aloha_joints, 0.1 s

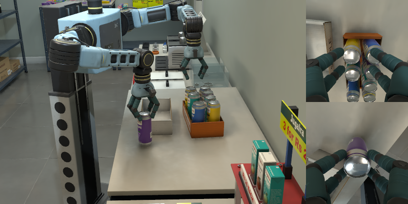R joints 106 68 -116 135 -94 78 18, 344 -223 126, 0 0 -100, -67 -74 0, 34, tips 20 -25 130, 19 25 131, -19 24 131, -19 -25 130. L joints 100 38 -98 105 -84 85 91, 451 111 189, 1 -1 -100, 91 40 0, 43, tips 19 30 130, 19 -30 131, -19 -30 131, -19 31 131. Torso joints 684. Base. Camera 849 -1466 699, -33 87 -36, 94 34 -3
[1.738, 0.660, -1.708, 1.841, -1.458, 1.490, 1.583, 0.39, 0.019, 0.030, 0.130, 0.019, -0.030, 0.131, -0.019, -0.030, 0.131, -0.019, 0.031, 0.131, 1.845, 1.195, -2.031, 2.356, -1.646, 1.353, 0.310, 0.30, 0.020, -0.025, 0.130, 0.019, 0.025, 0.131, -0.019, 0.024, 0.131, -0.019, -0.025, 0.130, 0.684, 0.000, 0.000, 0.000]

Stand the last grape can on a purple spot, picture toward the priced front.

[1.750, 0.808, -1.711, 1.937, -1.459, 1.512, 1.532, 0.39, 0.019, 0.031, 0.131, 0.019, -0.030, 0.131, -0.019, -0.030, 0.131, -0.019, 0.031, 0.131, 1.889, 1.210, -1.991, 2.369, -1.582, 1.404, 0.301, 0.16, 0.019, -0.009, 0.126, 0.019, 0.000, 0.122, -0.019, 0.001, 0.122, -0.019, -0.002, 0.123, 0.684, 0.000, 0.000, 0.000]
